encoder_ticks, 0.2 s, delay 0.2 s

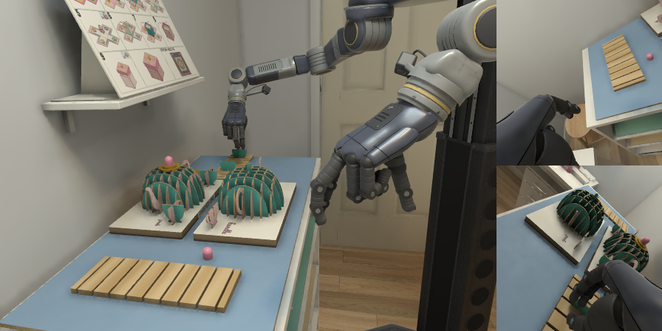R joints 87 73 -94 70 113 -77 -89, 402 -445 103, 0 0 -100, 40 92 0, 13, tips 15 33 124, 24 60 125, 6 61 125, -10 41 66, -22 39 60. L joints 93 94 -95 111 85 -47 12, 434 359 223, 0 -1 -100, -99 17 0, 96, tips 15 12 123, 24 -105 125, 6 -106 126, -10 -40 66, -21 -39 60. Torso joints 690. Base. Camera 682 744 436, -23 -92 -32, -96 26 -6
3033,2880,975,2845,3334,1170,1040,13,15,33,124,24,60,125,6,61,125,-10,41,66,-22,39,60,3102,3115,968,3314,3017,1508,2179,96,15,12,123,24,-105,125,6,-106,126,-10,-40,66,-21,-39,60,690,0,0,2048

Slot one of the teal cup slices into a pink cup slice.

2994,2883,995,2637,3355,1095,889,13,15,33,125,23,60,125,6,61,125,-10,41,67,-22,39,60,3102,3115,967,3314,3016,1509,2179,96,15,13,123,24,-106,125,6,-106,126,-10,-40,66,-20,-39,60,691,0,0,2048
